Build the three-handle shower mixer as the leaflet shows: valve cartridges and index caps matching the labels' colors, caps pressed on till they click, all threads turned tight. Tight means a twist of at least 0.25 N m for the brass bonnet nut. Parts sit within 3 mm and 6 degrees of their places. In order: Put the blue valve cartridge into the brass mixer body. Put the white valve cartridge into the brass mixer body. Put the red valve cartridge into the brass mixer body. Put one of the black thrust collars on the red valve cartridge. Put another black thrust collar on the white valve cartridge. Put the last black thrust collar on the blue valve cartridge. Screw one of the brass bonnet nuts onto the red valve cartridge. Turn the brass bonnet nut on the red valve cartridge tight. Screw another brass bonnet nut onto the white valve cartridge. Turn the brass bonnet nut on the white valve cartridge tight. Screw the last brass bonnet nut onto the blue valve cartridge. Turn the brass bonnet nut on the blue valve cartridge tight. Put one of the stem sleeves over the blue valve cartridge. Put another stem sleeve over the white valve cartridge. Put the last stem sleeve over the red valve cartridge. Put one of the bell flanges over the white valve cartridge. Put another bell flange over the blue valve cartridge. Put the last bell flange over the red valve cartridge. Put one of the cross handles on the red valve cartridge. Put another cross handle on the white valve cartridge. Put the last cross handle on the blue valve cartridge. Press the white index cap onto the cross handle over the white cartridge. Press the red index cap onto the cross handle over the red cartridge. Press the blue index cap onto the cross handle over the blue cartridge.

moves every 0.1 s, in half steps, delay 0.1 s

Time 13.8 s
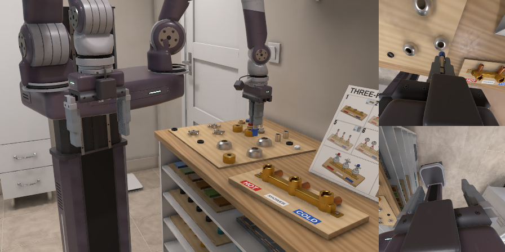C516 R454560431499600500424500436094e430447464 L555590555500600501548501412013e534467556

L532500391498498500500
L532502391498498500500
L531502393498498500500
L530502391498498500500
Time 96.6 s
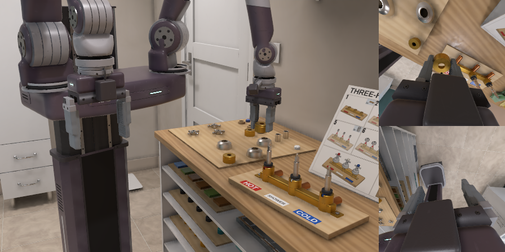C516 R455560427499600500423500436094e430448461 L555587529500600501576501435042e532464536

L501488406
L502490420498498500500
L500492436498498500500
L501494454498498500500
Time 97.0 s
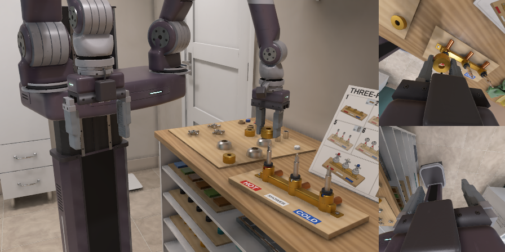C516 R455560427499600501423500436094e430448461 L556585510500600501577501436042e530464524

L501494468
L500496484
hold
hold
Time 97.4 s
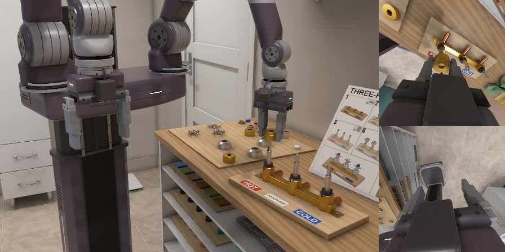C516 R455560427499600501423500436094e430448461 L556584504500600500578500437042e529465520

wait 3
L498498502
L498498504
hold
hold
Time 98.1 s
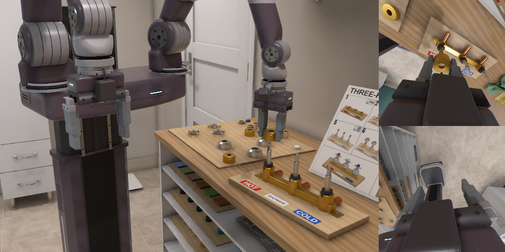C516 R455560427499600501423500436094e430448461 L556585504500600500578500437042e529465521

hold
L498504502
L498514504
L498526504
L498534502
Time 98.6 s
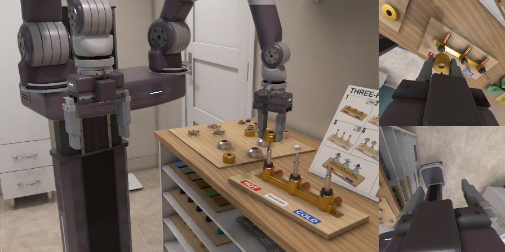C516 R455560427499600501423500436094e430448461 L556586505500600500578500437042e530466520

L498538500
L498536500
L498530502
L498522502
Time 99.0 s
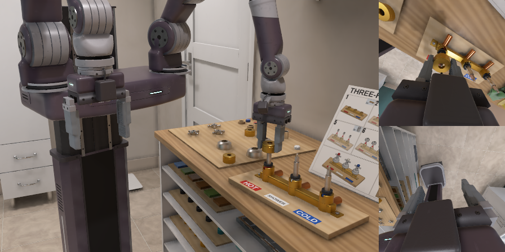C516 R455560427499600501423500436094e430448461 L556594505500600500578500437042e534472518

L498516502
L498516500
L498520500
L498524502
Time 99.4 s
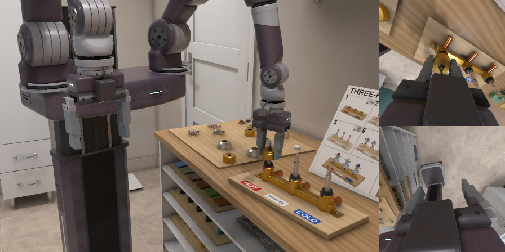C516 R455560427499600501423500436094e430448461 L556599505500600500578500437042e536476517

L498522502
L500518500
L498514500
L498512502
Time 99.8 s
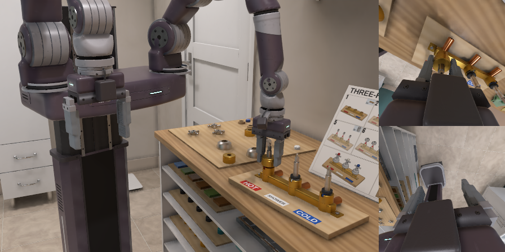C516 R455560427499600501423500436094e430448461 L556605505500600500578500437042e538481515

L498506502
hold
hold
L498502502500542500500
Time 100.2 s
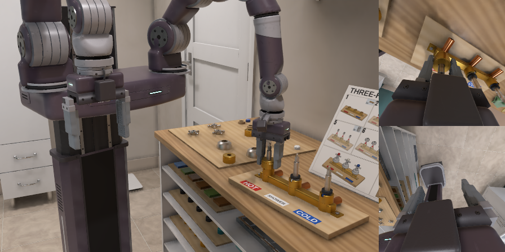C516 R455560427499600501423500436094e430448461 L556606505500600500578500437042e538482515

L498504502500586500500
L498504502500606500500
L500504502500608500500
L500504502500606502500
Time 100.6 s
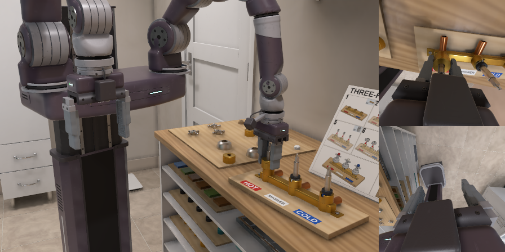C516 R455560427499600501423500436094e430448461 L556606505500600500538500407042e538482515

L500504502500606502500
L500504502500608502500
L500504500498608500500
L500504500498606500500
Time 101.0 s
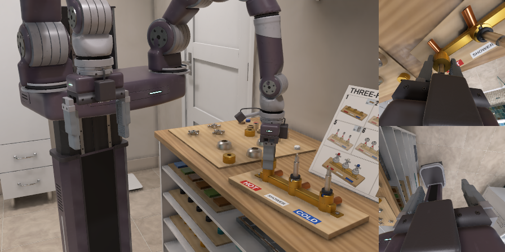C516 R455560427499600501423500436094e430448461 L556606505500600500461500408042e539482515

L500504500500606500500
L500504500500608502500
L500504500500608502500
L500502500500608500500
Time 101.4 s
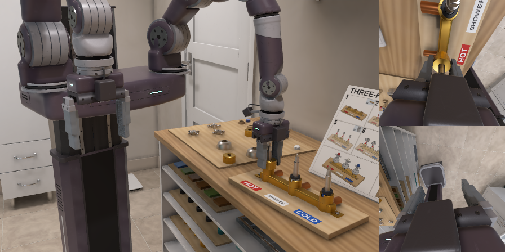C516 R455560427499600501423500436094e430448461 L556606505500600500407500462042e539482515

L500502500498608502500
L498502500498606502500
L498502498500606500500
L498502498500608500500
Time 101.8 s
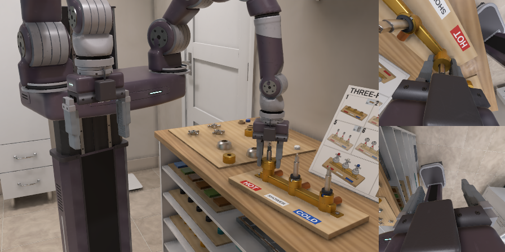C516 R455560427499600501423500436094e430448461 L556606505500600500408500539042e539482515

L498502498500608500500
L498502500500606500500
L498502500500606502500
L498502500500608502500
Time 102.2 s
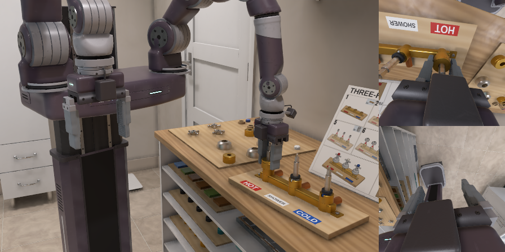C516 R455560428499600501423500436094e430448461 L556606505500600500462500593042e539482515

L498502500500600500500
L498502500500564500500
hold
hold
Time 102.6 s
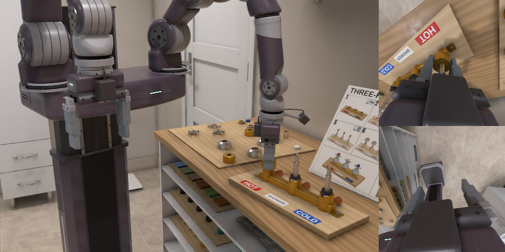C516 R455560427499600501423500436094e430448461 L556606505500600500527500596042e539482515

hold
L496504500500502500511
hold
L498500500
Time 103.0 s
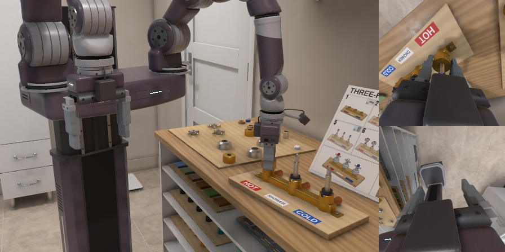C516 R455560427499600501423500436094e430448461 L556607504500600500529500596053e539482515

hold
L498498502500474500500
L498498502500430500500
L498498502500400500500
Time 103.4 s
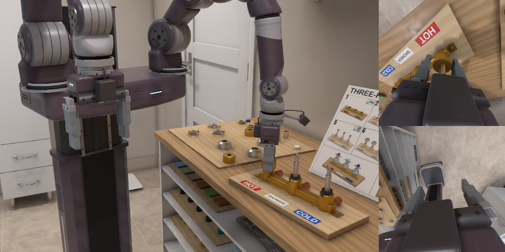C516 R455560427499600501423500436094e430448461 L556607504500600500522500598053e539483514

L498498502500390500500
L498498502500390500500
L498498500500390500500
L498498500502390498500
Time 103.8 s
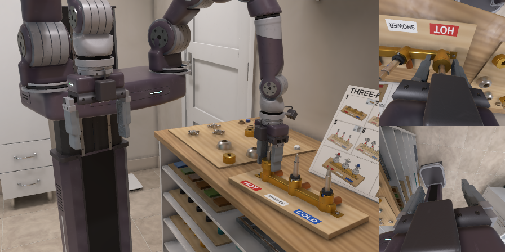C516 R455560427499600501423500436094e430448461 L556607504500600500447500585053e539483515

L498498502502388500500
L500498502500388500500
L500498502500390500500
L498498500500390500500
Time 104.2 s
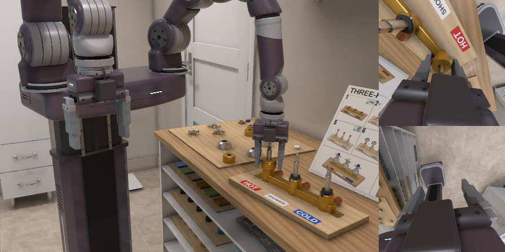C516 R455560427499600501423500436094e430448461 L556607504500600500402500519053e539482515

L498498500500388500500
L498498500502388500500
L498498502502388500500
L498498502500390498500
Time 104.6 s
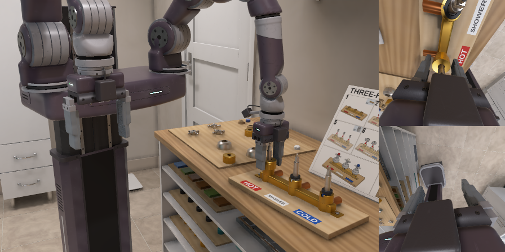C516 R455560427499600501423500436094e430448461 L556607504500600500420500440053e539482515

L500498502500390498500
L498498502500388500500
L498498500500388500500
L498498500500390500500
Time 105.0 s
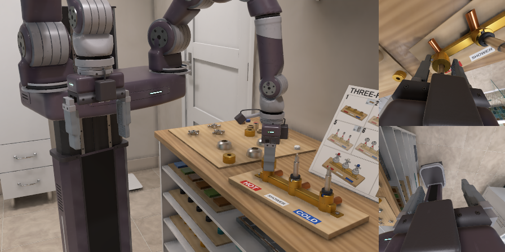C516 R455560427499600501423500436094e430448461 L556607504500600500479500402053e539482515

L500498500500390500500
L500498502500388500500
L498498502500388498500
L498498502500388498500
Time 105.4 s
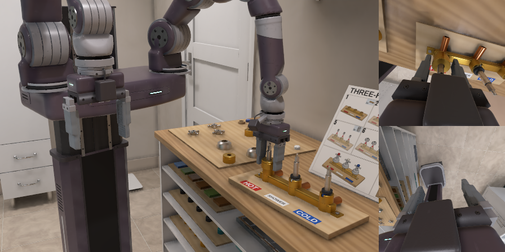C516 R455560427499600501423500436094e430448461 L556606504500600500566500425053e539482515

L498498500500388500500
L498498500500390500500
L498498502500390500500
L498498502500390500500
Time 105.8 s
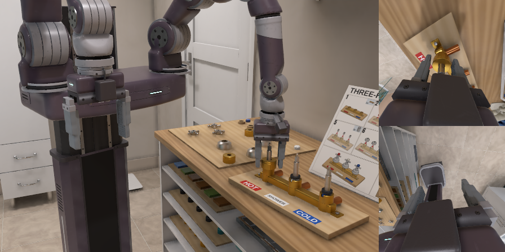C516 R455560427499600501423500436094e430448461 L556606504500600500600500498053e539482515

L498498502502390500500
L498498502502414500500
L500498500500458498500
hold
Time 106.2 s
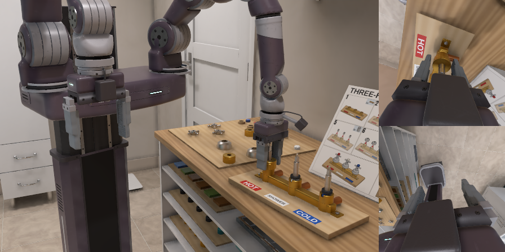C516 R455560427499600501423500436094e430448461 L556606505499600500574500567053e540482515

L498498502500500500500
L498498502500500500460
L498498500500500500460
L498498500500500500460
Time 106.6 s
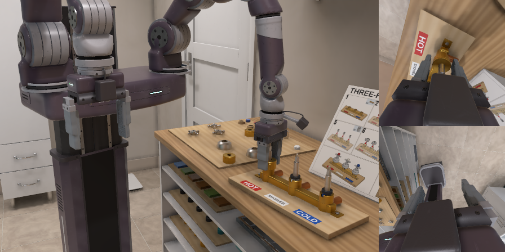C516 R455560427499600501423500436094e430448461 L556606505500600500570500571045e539482515

L498498500500502500490
L498498500500526500490
L498498500500568500490
L498498500500600500500
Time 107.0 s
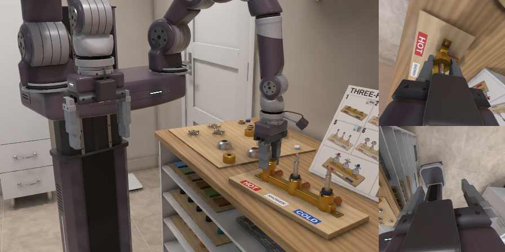C516 R455560427499600501423500436094e430448461 L556606505500600500575500566042e539482514

L498498500500610500500
L498498500500610500500
L498498500498610502500
L498498500498610502500
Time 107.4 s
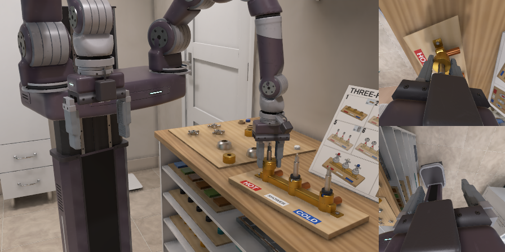C516 R455560427499600501423500436094e430448461 L556606505500600500600500495042e539482514

L498498500500610502500
L498498500500612500500
L498498500500610500500
L498498500500610502500
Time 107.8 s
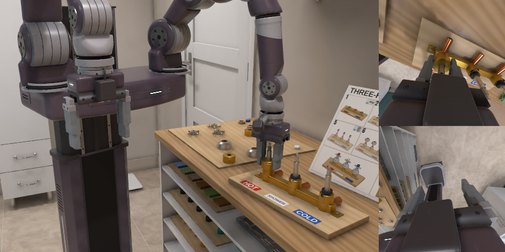C516 R455560427499600501423500436094e430448461 L556606505500600500563500423042e539482514

L498498500500612502500
L498498500500612500500
L498498500500610500500
L498498500500610500500
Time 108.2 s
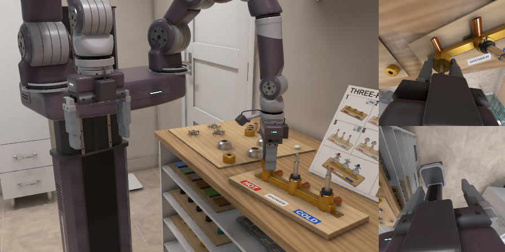C516 R455560427499600501423500436094e430448461 L556607505500600500486500401042e539482514

L498498500500610500500
L498498500500610502500
L498498500500612502500
L498498500498612502500
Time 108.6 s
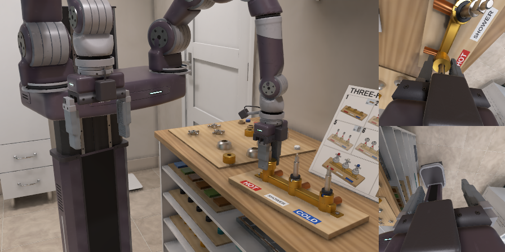C516 R455560427499600501423500436094e430448461 L556607505500600500418500442042e540482514

L498498500498610502500
L498498500500610502500
L498498500500610502500
L498498500500610502500
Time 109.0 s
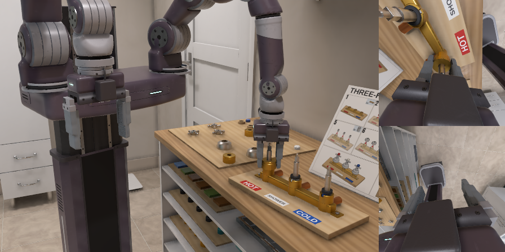C516 R455560427499600501423500436094e430448461 L556607505500600500402500521042e540482514

L498498500500610502500
L498498500500612502500
L498498500500610502500
L498498500500588502500
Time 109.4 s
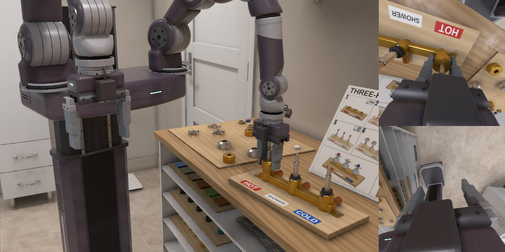C516 R455560427499600501423500436094e430448461 L556607505500600500449500586042e540482514

L498498500500542500500
L498498500500510500500
hold
L498498500500500500500
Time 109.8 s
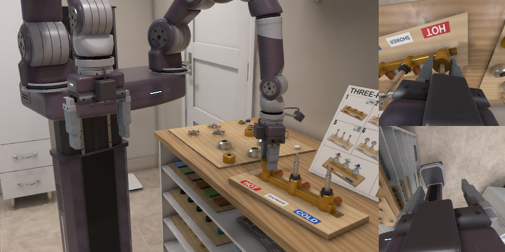C516 R455560427499600501423500436094e430448461 L556607505500600500486500599042e540482514

hold
hold
L498498500500500500511
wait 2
L498498502500498500500
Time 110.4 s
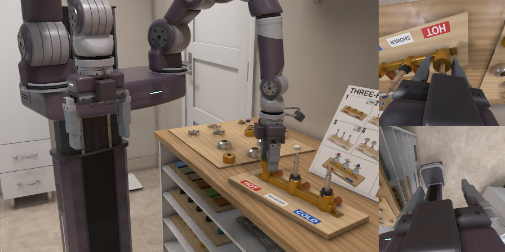C516 R455560427499600501423500436094e430448461 L556607504500600500487500599053e540482514

L498498502500474500500
L498500502500430500500
L498500502500400500500
L498498502500390500500
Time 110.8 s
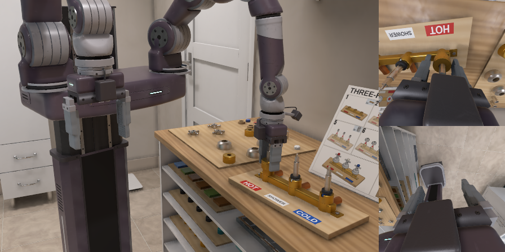C516 R455560427499600501423500436094e430448461 L556607504500600500464500593053e540482514

L498498502502390500500
L498498502502390500500
L498498500500390500500
Re500500500 L498498500500388498500e494502503
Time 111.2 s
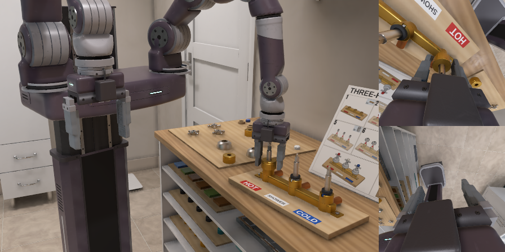C516 R455560427499600501423500436094e430448461 L556607505500600500407500537053e540482514

L498498502500390500500
L498498502500390500500
L500498500502388500500
L498498500502388500500
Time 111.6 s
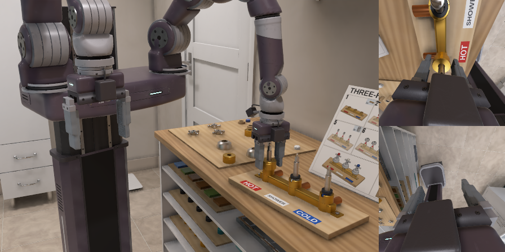C516 R455560427499600501423500436094e430448461 L556607505500600500409500457053e539482515

L498498500500390500500
L498498502500390500500
L498498502500388500500
L498498502500388498500
